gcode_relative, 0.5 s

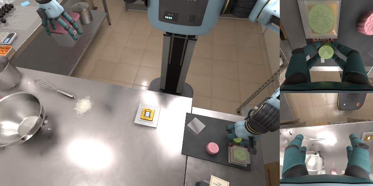R 361 -447 1168, 0 0 -100, 0 100 0, 112, tips 19 -66 131, 19 66 131, -19 66 131, -19 -66 131. L 493 351 880, 0 1 -100, 5 -100 -1, 24, tips 19 20 131, 19 -21 131, -19 -21 131, -19 20 131. Base. Camera 788 69 1574, -48 -22 -85, -32 95 -7

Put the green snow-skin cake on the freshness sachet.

T1 G91 G1 X-0.1 Y0.4 Z0.2
T2 G91 G1 X0.1 Y-44.2 Z37.1 A-0.7 B0.5 C-2.8 S8.5
